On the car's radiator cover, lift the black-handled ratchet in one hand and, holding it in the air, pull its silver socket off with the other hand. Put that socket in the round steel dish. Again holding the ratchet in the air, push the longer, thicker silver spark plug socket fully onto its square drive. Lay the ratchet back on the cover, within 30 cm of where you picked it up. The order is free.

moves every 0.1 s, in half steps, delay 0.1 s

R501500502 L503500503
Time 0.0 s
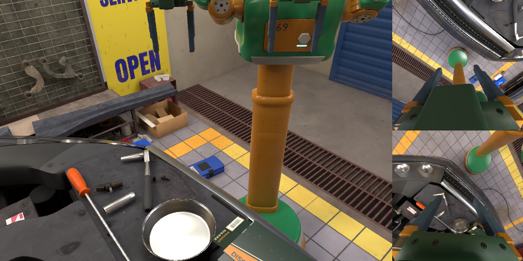C535 R484562432500600499599500488080e477513482 L552559410501600500401501511080e602509417

hold
R499502498497502497500
R493506494494504492500
R486510489491508488500
R479516485489510485500
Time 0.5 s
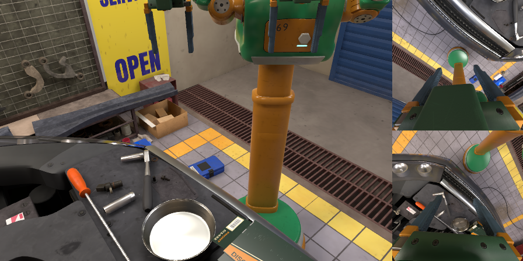C535 R483563431504600496599495486080e474516483 L553559410501600500401501511080e602509417

R476524480486510480500
R473534475485510478500 L502500500
R472546469487510478500e472558498
R476556464488508479500e470564487
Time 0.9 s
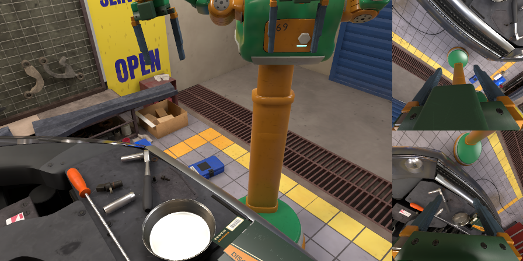C535 R476569426520597485595477480080e469527483 L552559410501600500401501511080e602509417

R483566459490504479500e472568477
R490576457494500482500e477566468
R497582452497496487500e479562456 L503500503
R503584449501490494500e486552443
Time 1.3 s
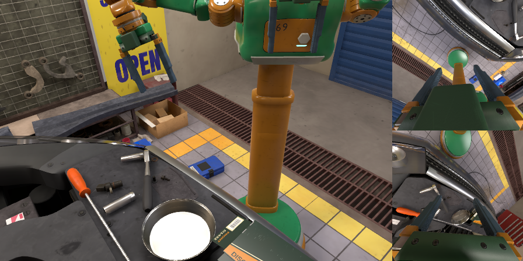C535 R472584417535591480590461480080e464541476 L552559410501600500401501511080e602509417

R507582450503484503500e493542435
R509578453506482510500e497532434 Le496502499
R504568456506478518500e501520433
R493556457504476526500e506506431
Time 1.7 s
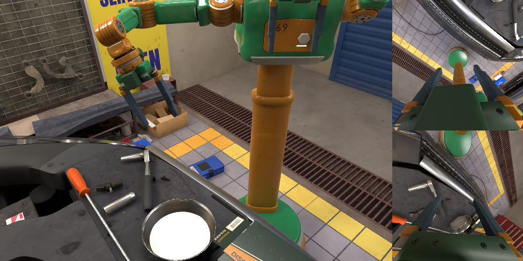C535 R474602406536592487592462489080e463548461 L552559410501600500401501511080e602509416

R486544464505476530500e511496437 Le496498501
R477530468503478531500e511490445
R469516472503480531500e513484452 Le496500501
R467506476501484529500e516484458
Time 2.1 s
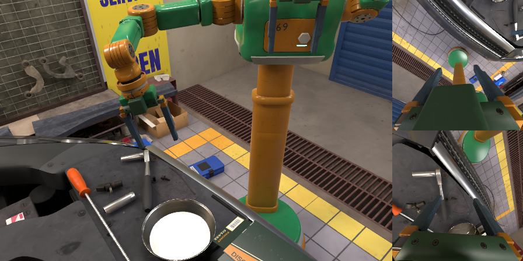C535 R470611398518598497598482504080e466546449 L552559410501600500401501511080e602508417

R468500480500486527500e512486466
R475496486499490520500e509488478
R486496491499494514500e507488487
R495496497e504494493
